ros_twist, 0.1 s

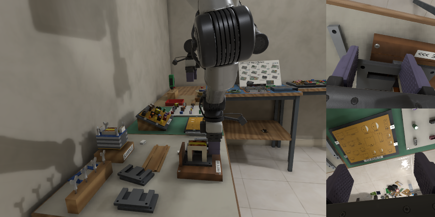R 143 -260 253, 0 0 -100, 1 -100 0, 94. L -8 167 50, 0 0 -100, -11 99 0, 64. Base. Camera -59 857 379, 32 -92 -25, -95 -31 -7

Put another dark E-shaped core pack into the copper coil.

right_twist: {linear: {x: 0.000, y: 0.000, z: 0.000}, angular: {x: 0.00, y: 0.00, z: 0.00}}
right_gripper: {position: 0.094}
left_twist: {linear: {x: -0.002, y: 0.023, z: -0.007}, angular: {x: 0.00, y: 0.00, z: 0.00}}
left_gripper: {position: 0.054}
cmd_vel: {linear: {x: 0.000, y: 0.000}, angular: {z: 0.00}}
